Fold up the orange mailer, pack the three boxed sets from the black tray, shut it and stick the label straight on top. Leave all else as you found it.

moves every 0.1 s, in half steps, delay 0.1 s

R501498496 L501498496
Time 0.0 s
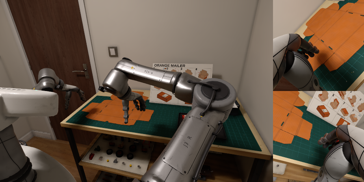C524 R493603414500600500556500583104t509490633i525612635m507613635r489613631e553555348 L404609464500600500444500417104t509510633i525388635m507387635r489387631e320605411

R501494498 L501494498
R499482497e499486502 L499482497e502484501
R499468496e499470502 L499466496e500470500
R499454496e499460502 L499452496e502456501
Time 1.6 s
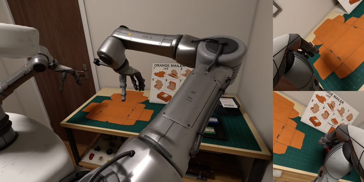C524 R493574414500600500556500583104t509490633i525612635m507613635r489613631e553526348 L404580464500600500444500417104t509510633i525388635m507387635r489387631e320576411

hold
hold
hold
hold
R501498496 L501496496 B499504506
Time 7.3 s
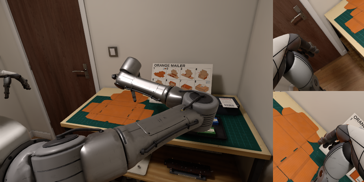C524 R498598451500600503517497599104t509490633i525612635m506613635r489613631e549568356 L331581455501600500470500404104t509510633i525388635m507387635r489387631e266576380

R525528454472528507500
R517518464480520504500
R510510476487512502500
R505502487
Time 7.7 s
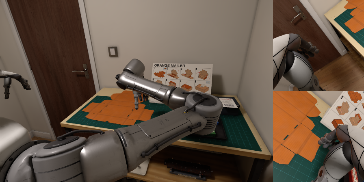C524 R502604442494599485534516593104t509490633i525612635m506613635r489613631e550567354 L331580455500600500470500404104t509510633i525388635m507387635r489387631e266576380

R502500494
hold
hold
R501498498
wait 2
R501496496
hold
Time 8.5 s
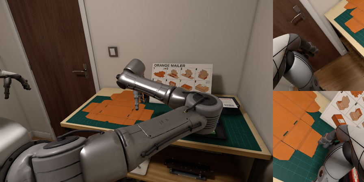C524 R502604441494598484535517592104t509490633i525612635m506613635r489613631e550567354 L331580455500600500470500404104t509510633i525388635m507387635r489387631e266576380

hold
hold
R507506515 L534512523
R512512532 L566528546497502501500e528478559
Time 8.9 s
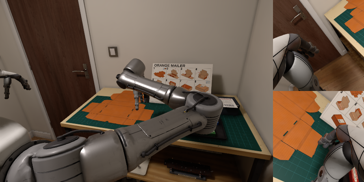C524 R502604442494598484535517592104t509490633i525612635m506613635r489613631e549567355 L333582456501600499470500404104t509510633i525388635m506387635r489387631e267575382

R517518542 L583534559495502502500e546494582
R517516542 L585534559e558522588
R513512541 L584532557498502499500
R512512538 L581534554498502499500
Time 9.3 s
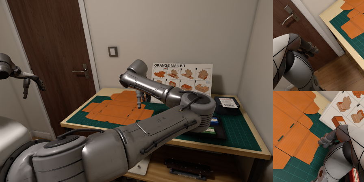C524 R505608451493598483534518592104t509490633i525612635m506613635r489613631e546569360 L350590469499600495469495405104t509510633i525388635m506387635r489387631e278576399

R514512539 L583534554500502500500
R514514539 L584534557499502502500
R514516539 L584534557497502501500
R514516539 L584534557498502499500
